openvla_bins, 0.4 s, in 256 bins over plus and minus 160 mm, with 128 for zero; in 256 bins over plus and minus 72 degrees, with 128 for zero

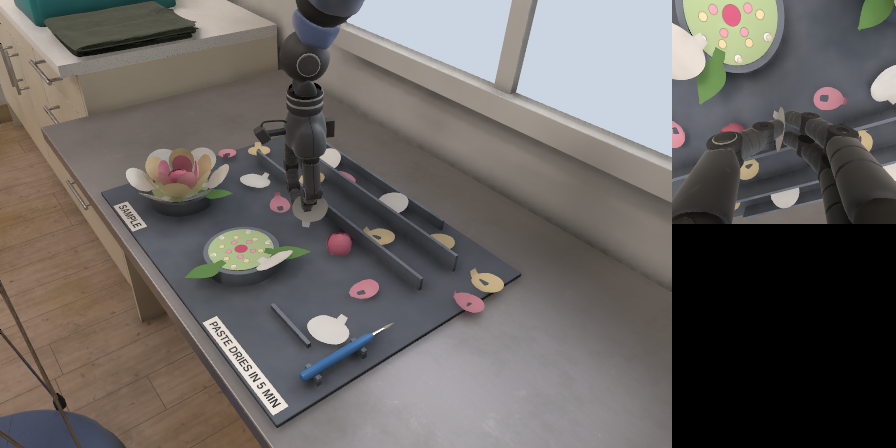R -56 -48 1002, -3 79 62, -29 -60 75, 0, tips 0 -11 176, 15 9 178, -15 8 178. Base. Camera 634, 3 -80 -60

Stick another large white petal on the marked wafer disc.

128 116 119 128 128 128 0 128 130 128 128 127 128 128 126 128 128 128 128
